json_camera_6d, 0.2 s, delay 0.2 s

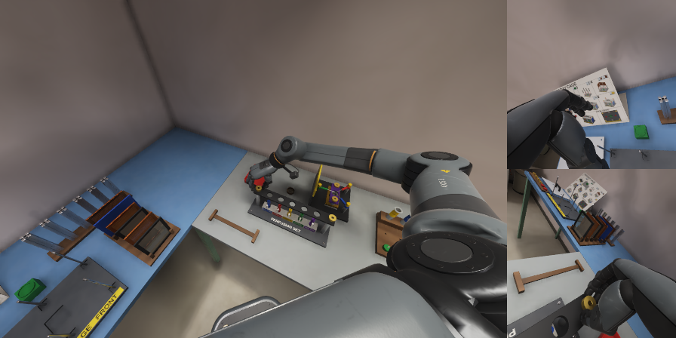R 22 75 707, -3 69 72, -100 2 -6, 20, tips 16 27 123, 25 64 125, 6 63 125, -14 42 57. L -663 224 287, 0 67 74, 100 -5 5, 96, tips 17 13 122, 29 -106 123, 6 -107 125, -18 -107 121. Base. Head -17 48. Camera 720, 0 -67 -74
{"right": {"position": [0.022, 0.075, 0.707], "rotation": [0.054, 0.724, -0.688, -0.998, 0.016, -0.062], "gripper": 0.020, "thumb": [0.016, 0.027, 0.123], "index": [0.025, 0.064, 0.125], "middle": [0.006, 0.063, 0.125], "ring": [-0.014, 0.042, 0.057]}, "left": {"position": [-0.663, 0.224, 0.287], "rotation": [-0.068, -0.737, 0.672, 0.998, -0.047, 0.048], "gripper": 0.096, "thumb": [0.017, 0.013, 0.122], "index": [0.029, -0.106, 0.123], "middle": [0.006, -0.107, 0.125], "ring": [-0.018, -0.107, 0.121]}, "base": [0.000, 0.000, 0.000], "head": [-0.302, 0.834]}

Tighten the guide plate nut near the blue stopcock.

{"right": {"position": [0.024, 0.073, 0.705], "rotation": [0.735, 0.491, -0.468, -0.678, 0.509, -0.530], "gripper": 0.032, "thumb": [0.016, 0.021, 0.123], "index": [0.026, 0.073, 0.124], "middle": [0.006, 0.073, 0.125], "ring": [-0.014, 0.041, 0.061]}, "left": {"position": [-0.663, 0.224, 0.287], "rotation": [-0.068, -0.737, 0.672, 0.998, -0.047, 0.048], "gripper": 0.096, "thumb": [0.017, 0.013, 0.122], "index": [0.029, -0.106, 0.123], "middle": [0.006, -0.107, 0.125], "ring": [-0.018, -0.107, 0.121]}, "base": [0.000, 0.000, 0.000], "head": [-0.302, 0.834]}
